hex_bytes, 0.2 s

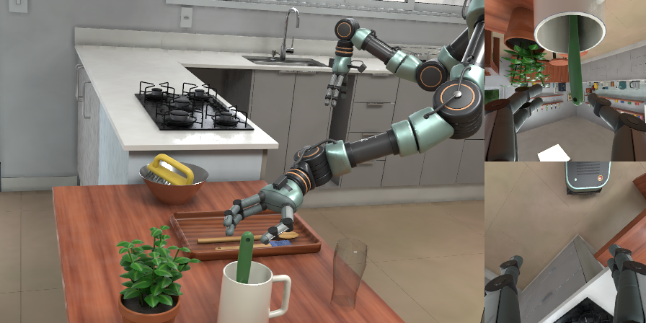R 366 428 2064, 0 100 0, -44 0 -90, 126, tips 0 -75 146, 12 74 147, -12 74 147. L 57 485 1055, -56 35 -75, 79 -7 -61, 69, tips 0 43 146, 12 -42 147, -12 -42 147. Camera 721, 3 31 95, 100 -9 0

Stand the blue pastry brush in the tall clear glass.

80080080080080080000080080080080080080080080080082C7A56DD84E8438BE72C800800800800800800800800800
